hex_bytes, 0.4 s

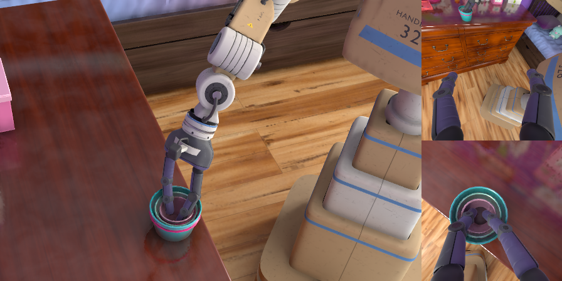R 17 973 742, -30 84 -45, -84 -1 53, 10, tips 0 -38 155, 0 -11 149. L 594 793 873, -79 60 13, -1 -22 97, 126, tips 0 75 146, 0 -74 147. Camera 1023, 7 73 68, 99 -10 0

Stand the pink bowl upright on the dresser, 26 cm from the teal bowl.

8397FB7AB8008008008B1800800800800800800800800800800800800000800800800800800800
